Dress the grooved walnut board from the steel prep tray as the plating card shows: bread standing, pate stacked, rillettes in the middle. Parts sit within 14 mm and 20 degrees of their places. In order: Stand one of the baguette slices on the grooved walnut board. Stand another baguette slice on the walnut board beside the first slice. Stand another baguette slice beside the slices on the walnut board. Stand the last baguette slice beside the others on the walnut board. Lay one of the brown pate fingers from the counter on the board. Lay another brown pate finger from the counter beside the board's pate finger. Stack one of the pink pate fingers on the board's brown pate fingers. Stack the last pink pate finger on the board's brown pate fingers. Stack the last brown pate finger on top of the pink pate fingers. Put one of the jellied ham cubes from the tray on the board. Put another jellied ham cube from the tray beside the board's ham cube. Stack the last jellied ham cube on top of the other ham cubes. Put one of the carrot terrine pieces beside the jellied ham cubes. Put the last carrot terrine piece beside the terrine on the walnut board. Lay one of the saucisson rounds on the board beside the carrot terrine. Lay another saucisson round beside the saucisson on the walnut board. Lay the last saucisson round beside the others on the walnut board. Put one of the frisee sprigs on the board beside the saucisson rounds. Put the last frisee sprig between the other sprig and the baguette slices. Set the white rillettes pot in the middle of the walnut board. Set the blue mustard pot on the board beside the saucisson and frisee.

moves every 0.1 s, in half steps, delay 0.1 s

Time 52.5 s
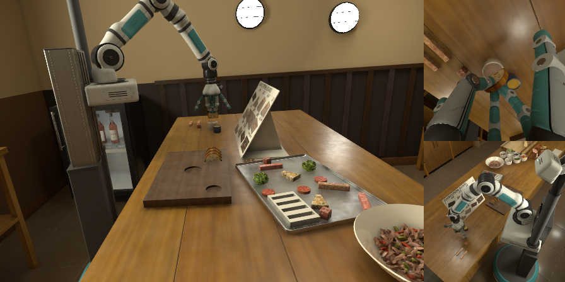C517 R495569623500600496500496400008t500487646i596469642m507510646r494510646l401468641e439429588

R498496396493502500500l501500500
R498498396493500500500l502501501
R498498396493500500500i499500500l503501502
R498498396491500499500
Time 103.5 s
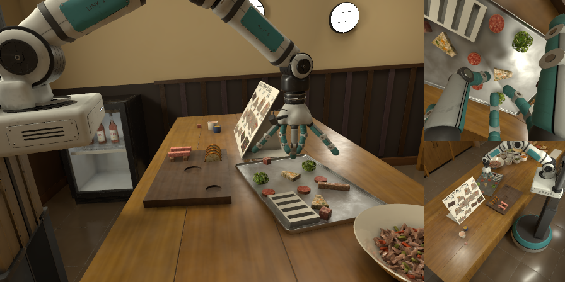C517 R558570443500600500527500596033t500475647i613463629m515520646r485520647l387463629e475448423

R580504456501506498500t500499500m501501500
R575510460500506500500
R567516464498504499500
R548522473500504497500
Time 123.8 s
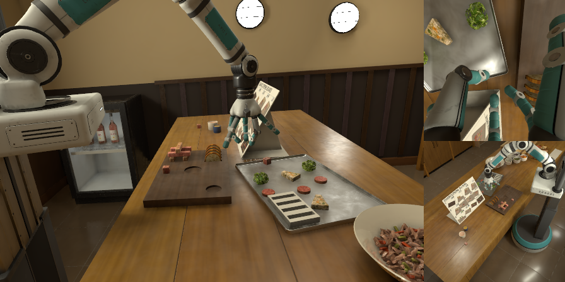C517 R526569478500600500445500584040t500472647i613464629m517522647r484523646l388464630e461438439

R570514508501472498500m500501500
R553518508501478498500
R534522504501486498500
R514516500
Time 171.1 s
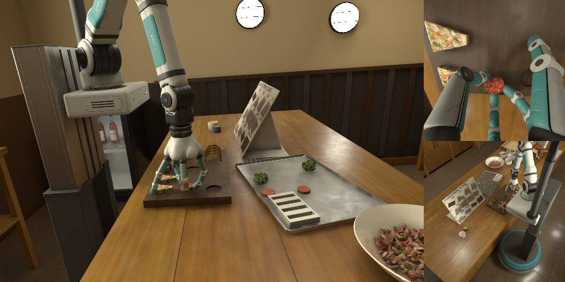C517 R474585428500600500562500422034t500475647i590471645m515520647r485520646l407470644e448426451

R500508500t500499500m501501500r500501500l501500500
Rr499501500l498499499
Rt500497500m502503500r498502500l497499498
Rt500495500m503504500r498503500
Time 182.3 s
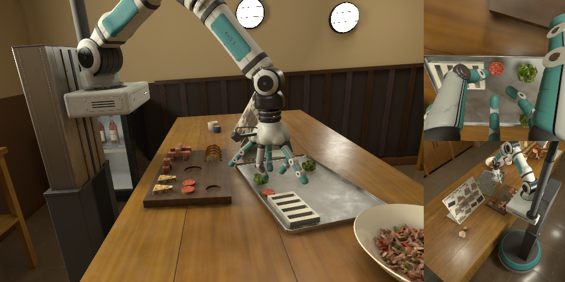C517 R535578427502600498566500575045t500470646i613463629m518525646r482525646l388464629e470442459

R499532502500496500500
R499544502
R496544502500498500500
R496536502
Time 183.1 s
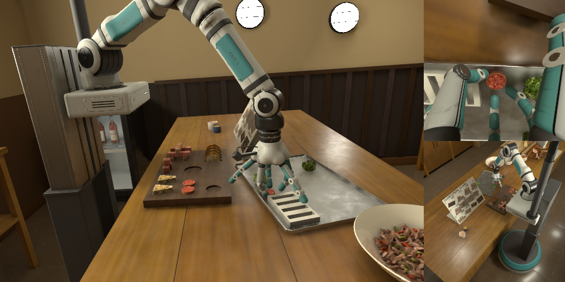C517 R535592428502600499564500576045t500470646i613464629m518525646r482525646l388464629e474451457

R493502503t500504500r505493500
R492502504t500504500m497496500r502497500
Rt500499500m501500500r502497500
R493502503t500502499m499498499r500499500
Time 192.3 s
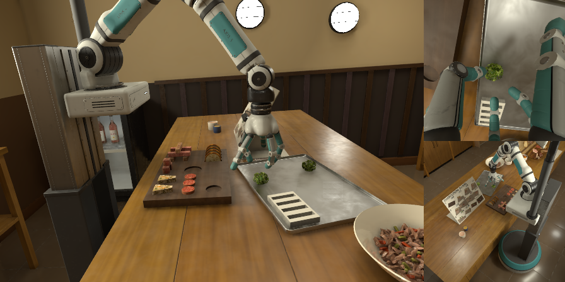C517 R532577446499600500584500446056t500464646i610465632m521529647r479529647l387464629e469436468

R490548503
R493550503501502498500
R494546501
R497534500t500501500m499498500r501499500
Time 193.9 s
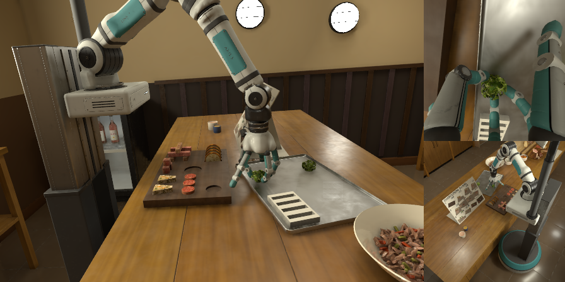C517 R530588447501600500584500446036t500473646i605466636m515521646r485521646l392465633e474444466

R444444507500484500500i497501502m497497498l506502505
R420458509500476500500t500505498r503497498l505502504
R404478511499472502500m497496499r503496498
R404494511499470502500i502499499l503501502
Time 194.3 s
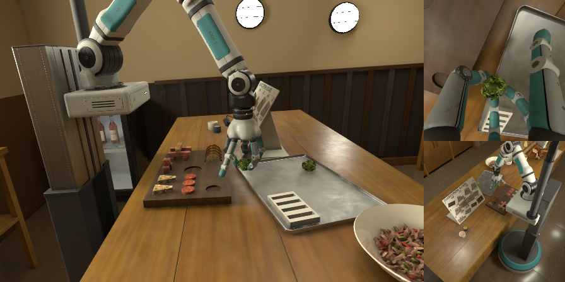C517 R516579449501600500591499459036t500473646i598468642m515521646r485521646l398467639e465432468

R410502510499472502500
R420510509500476503500
R435516508502480501500t500504499i501500499m498497499r502497499
R463526503500488500500t500501500i499500501m499499500r501499500
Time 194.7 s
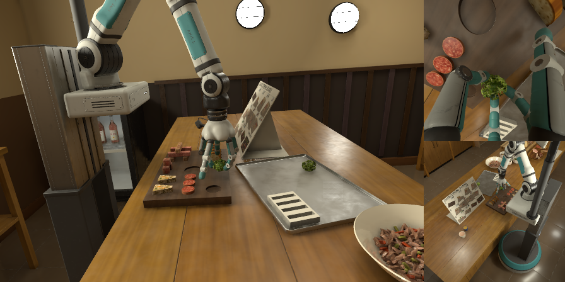C517 R498580451500600500597500478036t500473646i599468640m515521646r485521646l401468640e458425468

R486530500t500499500m500501500r500501500
R497520500m500501500
R500508500t500499499m501501499r499501499
Rr499501500
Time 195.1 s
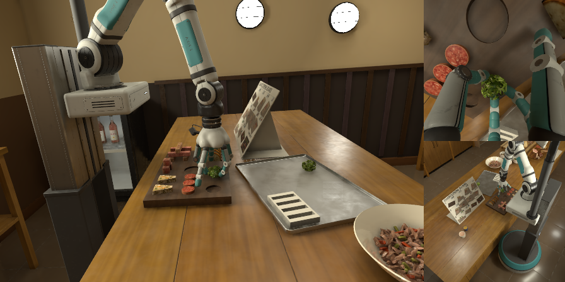C517 R495585451500600500598500481038t500472646i598468641m515522647r484522646l400468640e460428466

Rt500497500m502502500r498502500
Rm502503500r498502500
Rt500497501i507498495m503504501r498502501l494498495
R497496500i508498494r498502501l491497493
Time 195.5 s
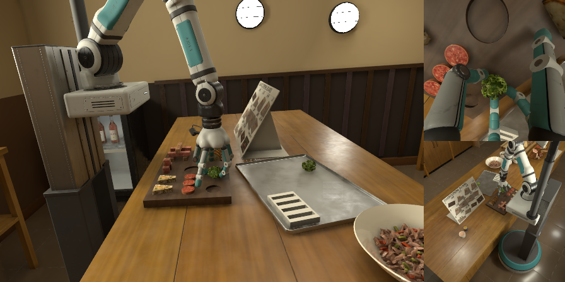C517 R495585451500600500598500481044t500469646i598468641m517524646r482524646l400468640e460428466

R497480500l491497492
R500460500t500499500i504499496m501501500l492497493
R516440502500502500500i504499497
R537434507500506500500t500499500i505498496m501501500r499501500l496499497
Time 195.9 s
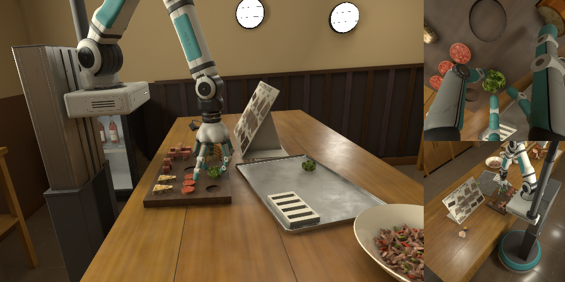C517 R496579451500600500598500481048t500468646i604466637m519526647r481526647l390464631e458425467

R566450510500510500500t500499500
R588472514500512500500t500499500i507498494m501501500r499502500
R597486515502512501500t500499500i504499496
R600490514502514501500t500499500i504499496m501501500
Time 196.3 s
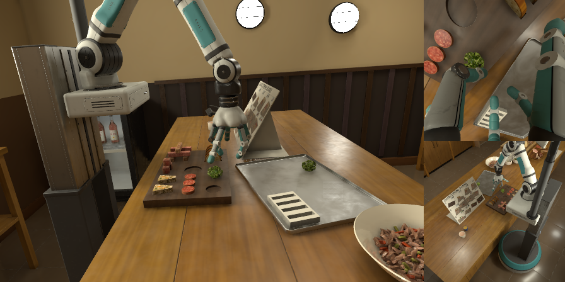C517 R512570454500600499596500473051t500467646i610464632m520527647r480527647l387463629e456423472

R600494514501514498500
R602496516500514497500t500499500
R602498516501514498500
R600500514501514498500t500499500m501501500r499501500
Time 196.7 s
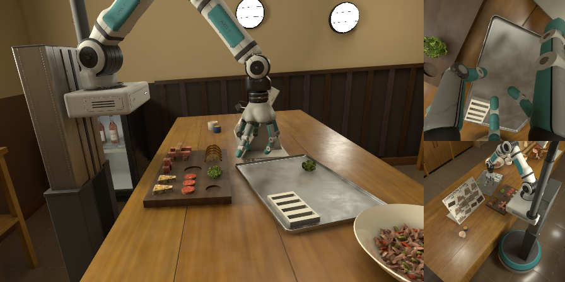C517 R538569458499600500592501462053t500466646i610465632m520528647r480528647l387464629e469433475

R597500515501514498500t500499500
R594500515500512500500t500499500r499501500
R591504513498512499500
R587506512500512497500
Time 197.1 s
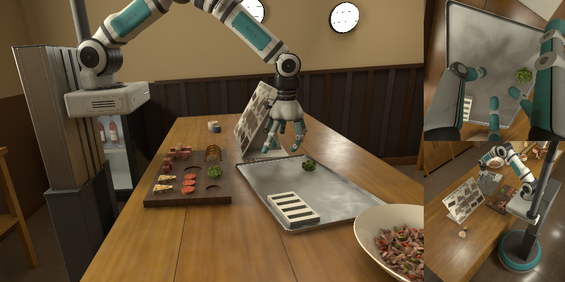C517 R557570461499600500589501454055t500465646i610465632m521529647r479529647l387464629e476443476

R578512511501512498500
R569516510501510498500t500499500m500501500r500501500
R550522509500506497500
R531524505500504497500
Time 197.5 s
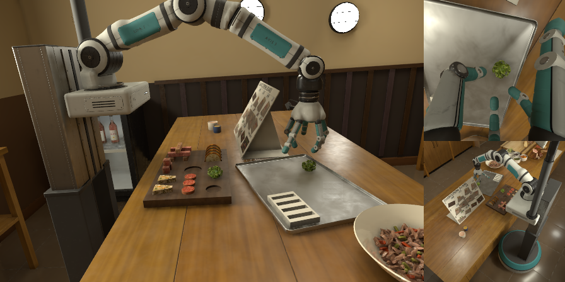C517 R574573463499600500584501446056t500464646i610465632m521529647r479529647l387464629e485459477

R512514501
hold
hold
hold
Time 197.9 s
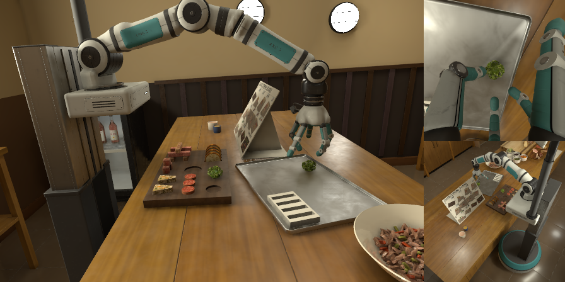C517 R576576464500600500584500445057t500464646i610465632m521530647r479530647l387464629e487465478

R498500499
hold
R497508500
R498524503
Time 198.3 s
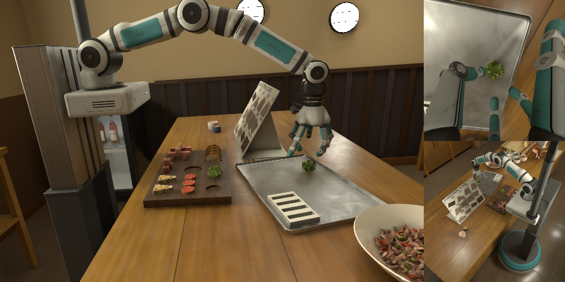C517 R576577464500600500584500445057t500464646i610465632m521530647r479530647l387464629e487466478

R498540506
R498550506
R497548505
R496540502
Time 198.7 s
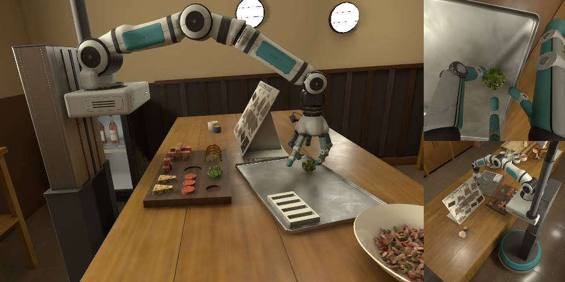C517 R576586465500600500584500445057t500464646i610465632m521530647r479530647l387464629e489471478

R498526499t500503500m498496500r502497500
R498512499t500507500m496494500r504494500
Rt500510500m494491500r506491500
R497498500t500510500m497495500r506491500
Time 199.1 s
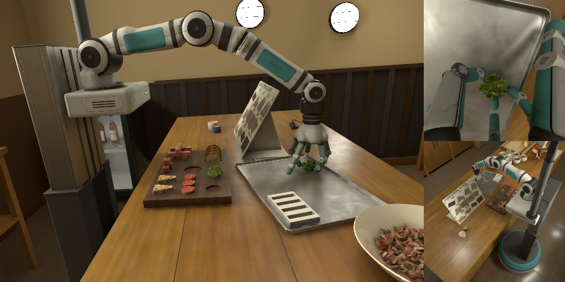C517 R576591465500600500584500445044t500470647i610465632m518525647r482525647l387464629e490476478

Rt500505500m496495500r503495500
Rt500500499m499498499r501499499
Rt500503498i502499498m497496498r502497498l501500501
Rt500507497i498500501m496495497r504495497l505501504
Rt500505498i496501503m497497498r502497498l507502506
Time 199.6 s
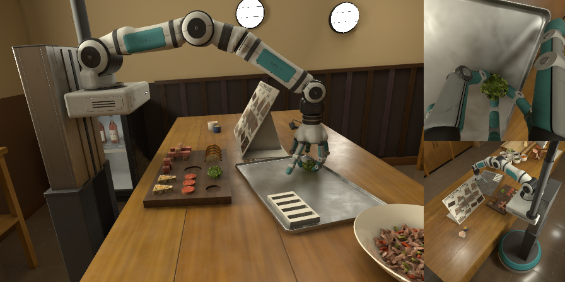C517 R576591465500600500584500445037t500473646i609465633m516521647r484521647l388464630e490476478

R498488499i496501503l506502505
R498468499l506502505
R497444498l506502504
R496420499
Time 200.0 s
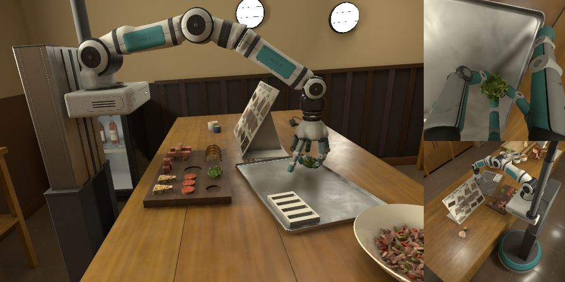C517 R576587465500600500584500445037t500474646i601467639m516521646r484521646l396466636e489474478

R487408501
R472408502i503499498l504502503
R447422502500502500500
R422442503500504500500t500505498i502500498m497496498r503496498l505502503
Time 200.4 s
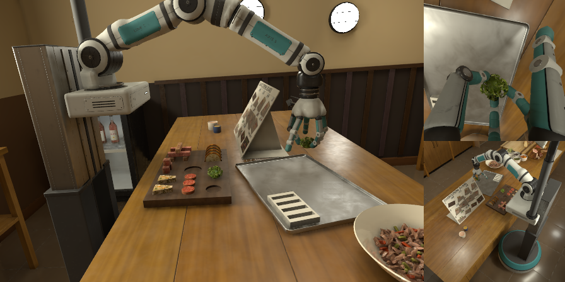C517 R572568466501600500584499445037t500474646i601467639m516521646r484521646l401468640e485458479

R405462506502506501500m498497499r503497499l503501501
R399474507500506503500
R396486505499506502500i496501503m497496498r503496498l501500500
R393492505500506500500i493502504r503495498l502500501
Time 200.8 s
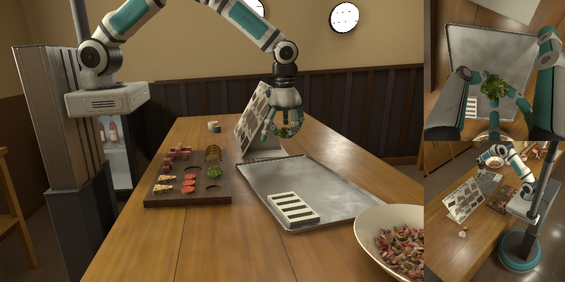C517 R552560467501600500581499442037t500474646i602467638m516521647r485522647l405469642e473437480

R393496505502506501500t500504498i494502504m497497498r502496498l501500501
R395498506500504503500i498501501
R397500508500504503500i498500501m498497499r502497499l499500500
R399502507500506500500i499500500
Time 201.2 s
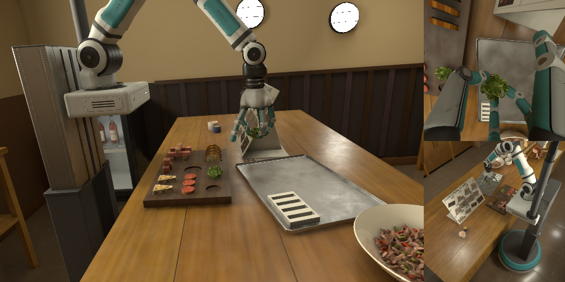C517 R529560469501600500579499439036t500474646i597469641m515521646r484521646l406469642e461424481

R403504505500506500500
R409506504t500504499l499500499
R416512504500504503500
R423518504
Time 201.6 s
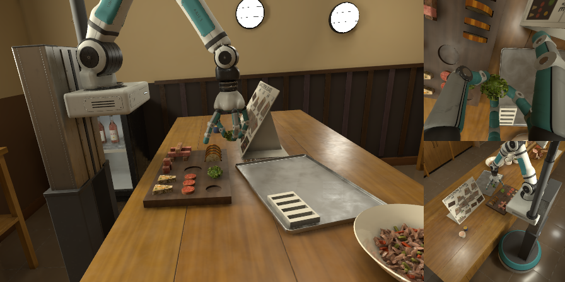C517 R508562470501600500577499436037t500474646i595469642m516521647r484521647l405469642e450416481

R436526504500504500500
R454534502
R470544501
R487548501500500503500
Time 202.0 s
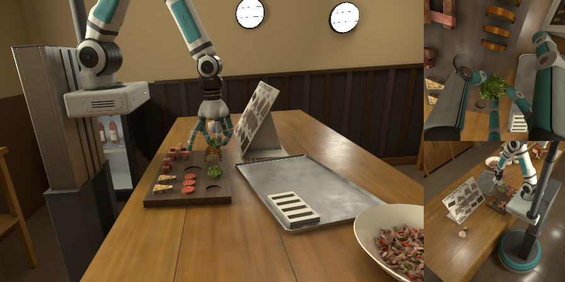C517 R496568471501600500575499434037t500474646i595469642m516521647r484521647l404469641e448415481

R496552499
R498552499500500500500
R498548499t500502499m499499499r501498499
R498540499t500499500m500499500r500499500
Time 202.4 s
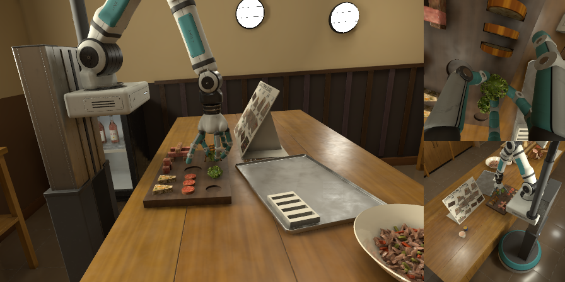C517 R495580471499600500575500434037t500474646i595469642m516521647r484521647l404469641e458422479

R498528499m500501500r500501500
R498514499m501501500r499501500
Rt500499500r499501500
Rm501501500r499501500
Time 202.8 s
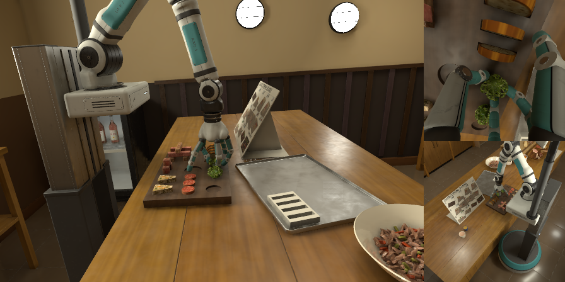C517 R496586471500600500575500434039t500472647i595469642m517522647r484522647l404469641e463427478

Rt500495500i501500499m503504500r497504500l499500499
Rt500496500i509497494l491497495
Ri511497493m502503500l488496492
Ri510497493l488496491
R498496499i508497494l495498496
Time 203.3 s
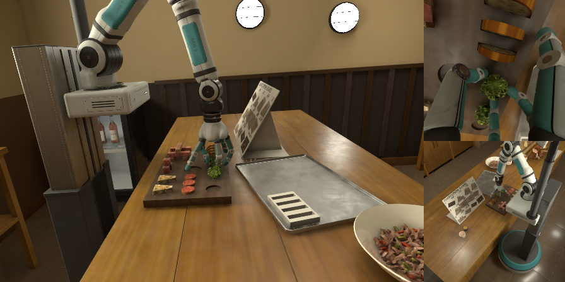C517 R496585471500600500575500434049t500468647i604466636m519526647r481526647l394466635e463427478

R498480499i507498495
R496458502i505498496l496498497
R496438517l496498496
R497428535500496500500t500499500i501500499m500501500r499501500
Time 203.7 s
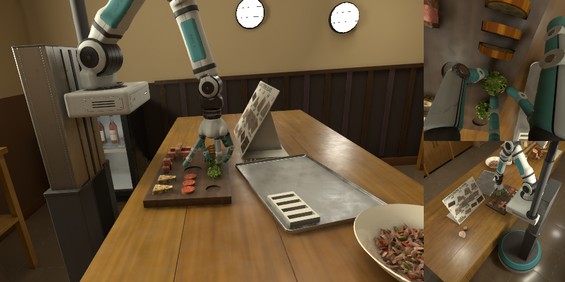C517 R496581471500600500575500434049t500468647i612464630m519526647r481526647l391465632e459423479

R499442563500494500500i501500499l497499497
R499466588500492500500t500499500
R500482600500490500500t500498500m501501500r500501500
R499488605502490501500
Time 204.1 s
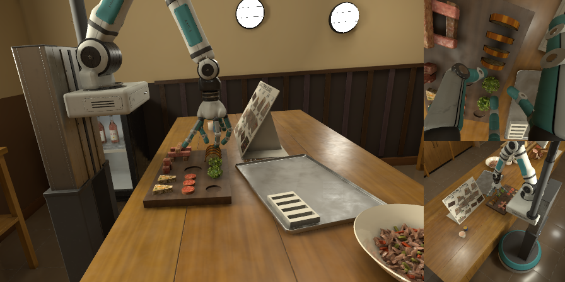C517 R495569484500600499578499437051t500467647i612464629m519527647r480527647l389464631e450415488

R499492605503490500500t500498500m501502500r499502500
R499496605503490500500t500499500m501501500r499501500
R499498605503490500500t500498500m501502500r499502500
R498500606503490500500t500499500m501501500
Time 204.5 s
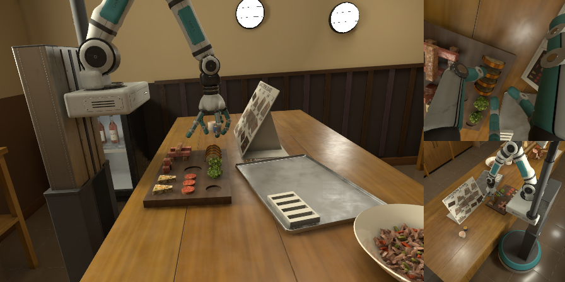C517 R496567508500600499582500443054t500465647i613463629m521528647r479528647l389464631e448415499

R498500606500490500500t500498500m501502500r499502500
R499500605500490500500t500499500m501501500r499501500
R499500605503490500500t500498500m501501500r499501500
R499498605503492500500t500499500
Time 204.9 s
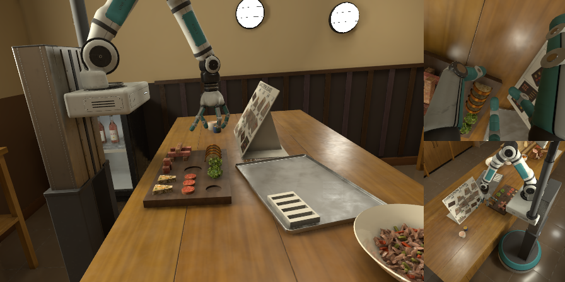C517 R496568532500600499586499450058t500463647i613463629m522530647r478530647l389464631e448417511

R499498605503490500500t500498500m501502500r499501500
R499498605502490501500t500499500m501501500
R499498605502490501500t500498500m501502500r499502500
R499498605503490500500t500499500m501501500r499501500
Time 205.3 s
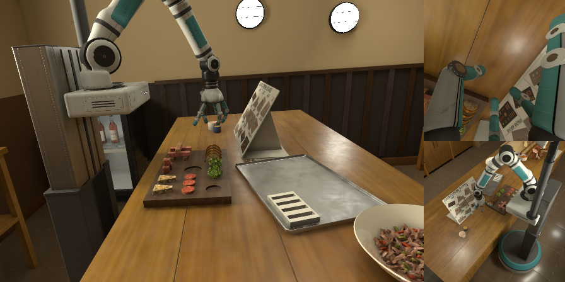C517 R496568555500600499590499456061t500461647i613463629m523531647r478531647l389464631e448421522

R499498605503490500500t500498500m501502500r499502500
R499498605503490500500t500499500m501501500
R499498605502490501500t500498500m501501500r499502500
R498498604500490500500t500499500r499501500
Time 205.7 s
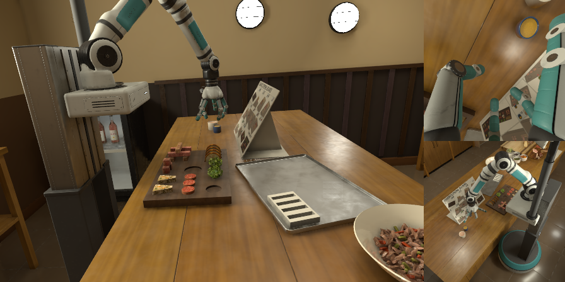C517 R496568579500600500593499463065t500459647i613463629m524533647r476533647l389464631e448427533

R500498600501492498500t500498500m501502500r499501500
R499500598503492500500t500499500m501501500
R499502592503492500500t500499500m501502500r499501500
R498506589501490498500m501501500
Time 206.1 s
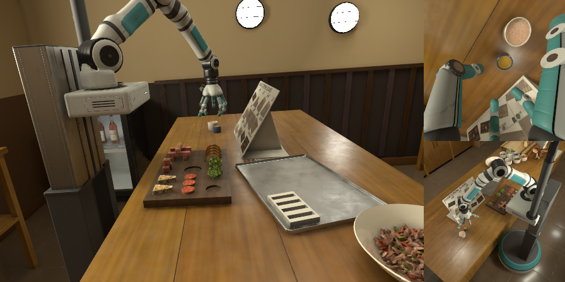C517 R496568602500600500595500469068t500457647i613463629m525534647r476534647l389464631e448436544

R498510582500492500500t500499500r499501500
R500514573502494501500t500499500
R499520553503494500500
R499522533
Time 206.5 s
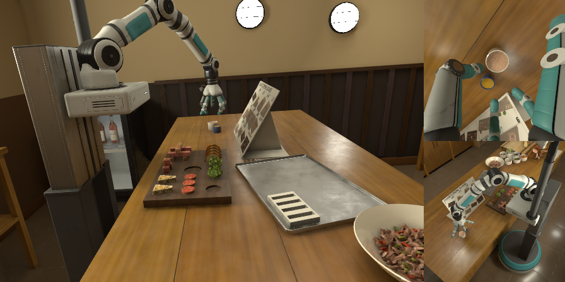C517 R497571621500600499597500475071t500456647i613463629m526535647r475535647l389464631e448447554

R497512515
hold
hold
hold
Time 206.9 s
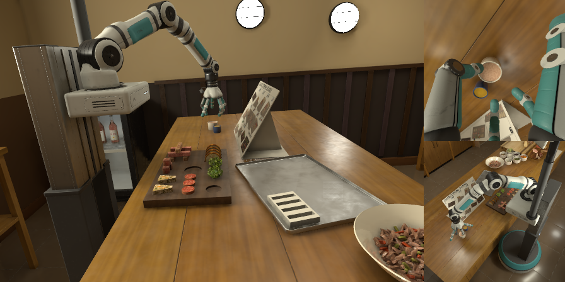C517 R496574626500600500597500477071t500456647i613463629m526535647r475535647l389464631e448452557

R500498497
hold
R500498497
R501498496
hold
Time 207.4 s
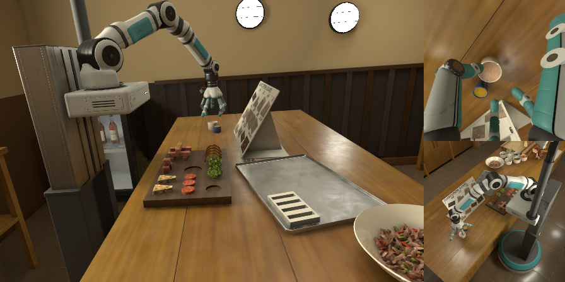C517 R497574626500600500597500477071t500456647i613463629m526535647r475535647l389464631e449452556

hold
hold
R490514497500488500500
R483532496500478500500
